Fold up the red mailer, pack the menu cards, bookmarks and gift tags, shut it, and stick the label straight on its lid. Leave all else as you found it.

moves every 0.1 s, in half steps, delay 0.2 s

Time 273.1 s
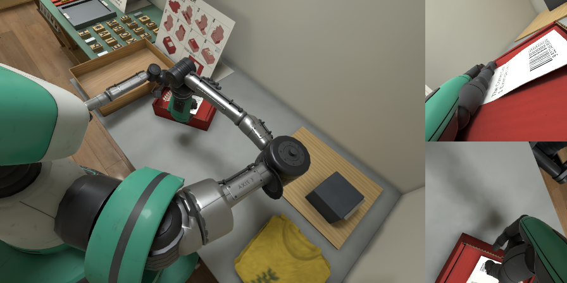C558 R492647373529575559454565440008t515530624i515563626m506544574r490540566l478539559e543605304 L492678419545589499411545499030t556396574i527356597m505347602r482355597l460377585e395635359

R552480476485542509500
R554480478485542511500
R557480480485542511500
R554482478485542509500
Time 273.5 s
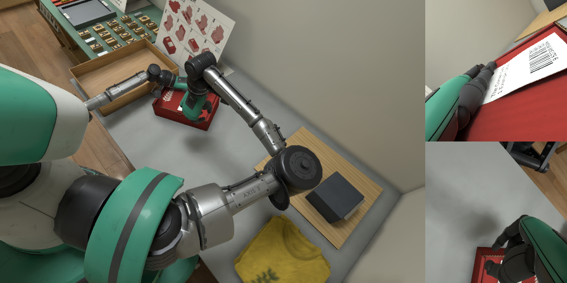C558 R503643366539583539431555452008t515530624i515563626m506544574r490540566l478539559e547603297 L491678418545589499411545499029t555396575i527356597m505347602r482355597l460377585e395635359

R554482478485542509500
R554480478485540509500
R543484485489532509500
R522494494
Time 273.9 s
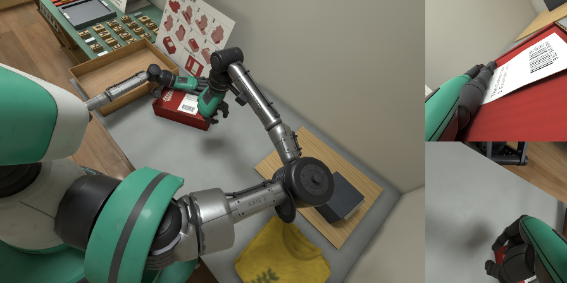C558 R515638360541590517415544471008t515530624i515563626m506544574r490540566l478539559e550602290 L491678418545589499411545499029t555396574i527356597m505347602r482355597l460377585e395636359

hold
R500502504498500500500
Lt502503502
hold
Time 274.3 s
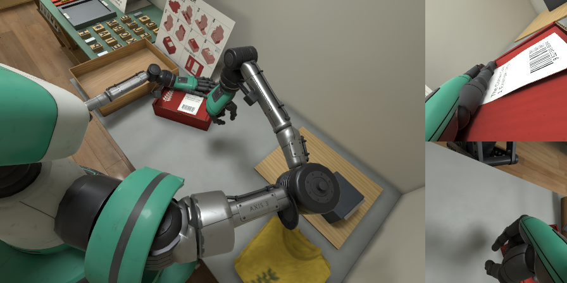C558 R517637358540591512413542476008t515530624i515563626m506544574r490540566l478539559e550602289 L491678418545589499411545499029t556396574i527356597m505347602r482355597l460377585e395636359

R502502504
R502502504 Lt501502503
R502502506 Lt500502503
Lt499501503
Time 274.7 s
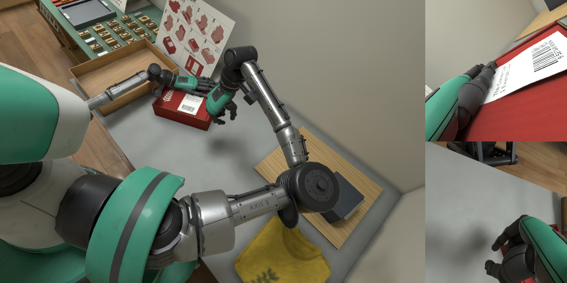C558 R518638359540591511412542476008t515530624i515563626m506544574r490540566l478539559e550602289 L492678419544590499410544499030t556397574i527356597m505347602r482355597l460377585e395635360

R502502504 Lt501502503
hold
R502502502 Lt500502503
L500500502500500500500
L498496498502500502500t500502504
L489492493504502502500
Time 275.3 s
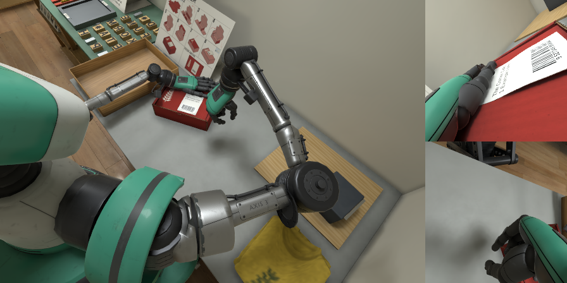C558 R518638359540591511413542476008t515530624i515563626m506544574r490540566l478539559e550602289 L491678418545590499410544499029t555396574i527356597m505347602r482355597l460377585e395635360

L464486475504506504500t500501501
L438480455504512506500
L428480443503516508500t500499498
L427480441501516508500t500498497
